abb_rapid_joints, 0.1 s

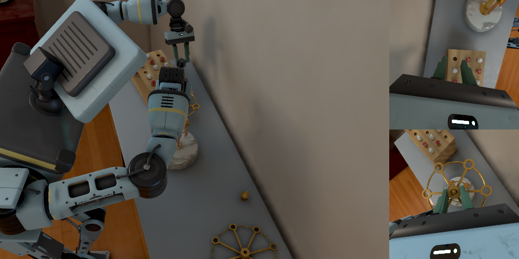R joints 120 -13 -76 75 90 -73 1, 423 252 291, 1 51 -86, 100 -4 -1, 27. L joints -35 91 67 84 115 -88 -74, 433 555 224, 16 -41 -90, -94 -35 -1, 33. Torso joints 405. Base. Camera 481 -730 1220, 1 67 -74, 100 3 5
T_ROB_R: MoveAbsJ [119.6,-12.5,-76.4,75.5,89.6,-72.7,0.5], vmax, fine, tool0;
T_ROB_R: g_MoveTo 27.4;
T_ROB_L: MoveAbsJ [-34.7,91.0,66.8,84.2,114.7,-87.9,-74.0], vmax, fine, tool0;
T_ROB_L: g_MoveTo 32.8;
Set_torso [405.2];
Set_base [0.0,0.0,0.0];

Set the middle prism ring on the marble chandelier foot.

T_ROB_R: MoveAbsJ [118.0,-12.9,-77.8,75.1,88.6,-71.8,0.1], vmax, fine, tool0;
T_ROB_R: g_MoveTo 0.4;
T_ROB_L: MoveAbsJ [-34.9,91.4,66.6,83.5,115.0,-87.8,-74.4], vmax, fine, tool0;
Set_base [0.0,0.1,0.0];
